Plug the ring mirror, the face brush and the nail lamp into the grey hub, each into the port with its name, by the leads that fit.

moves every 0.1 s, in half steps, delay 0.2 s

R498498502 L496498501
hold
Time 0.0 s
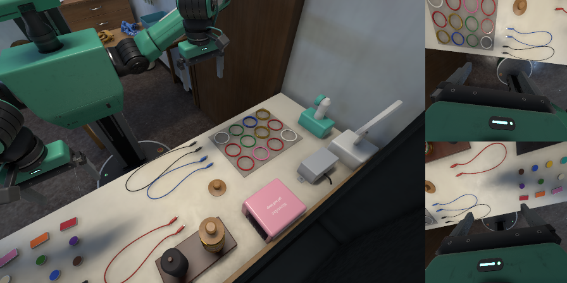C550 R409611303499600500414499450110e317567294 L489596384500600499414499449110e498562475

R496500499
R496500499
Re500496498 Le503492496
hold
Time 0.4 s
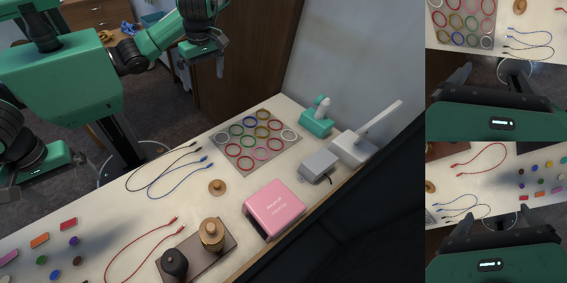C550 R409611302499600500414499450110e317567294 L488596384499600499414499449110e498562475

Re503492496 L498500502e504488499
Re503494496 Le504488499
Re501490496 L498498500e504484499
Re501492496 Le504486499
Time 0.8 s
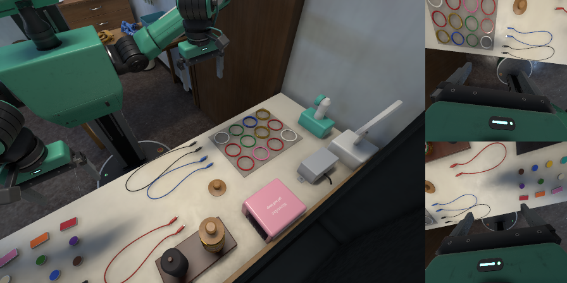C550 R409611303499600500414499450110e317566294 L488596384499600500414499449110e499561475

Re503488496 Le504484499
Re503488494 Le504482499
Re503486494 Le506482499
Re503484494 Le506480499
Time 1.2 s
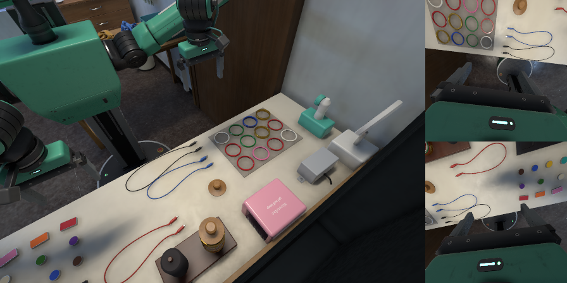C550 R409611302499600501414499450110e317563293 L489596384499600500414499449110e500558475

Re503484494 Le504478499
R498500500e503484494 Le504476499
Re503482494 Le506474499
Re503480494 Le506472499
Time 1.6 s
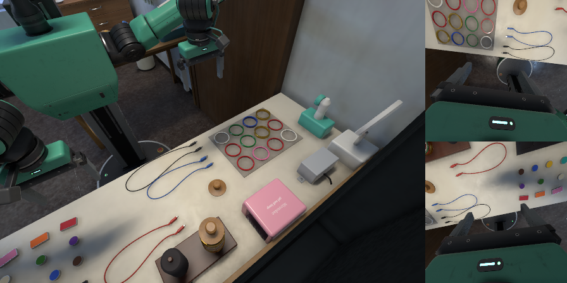C550 R409611303499600501414499450110e317559292 L489596384499600500414499449110e501554476

Re503480494 Le506472499
Re503480494 Le506470497
Re503480494 Le505468497
Re503480494 Le505470497
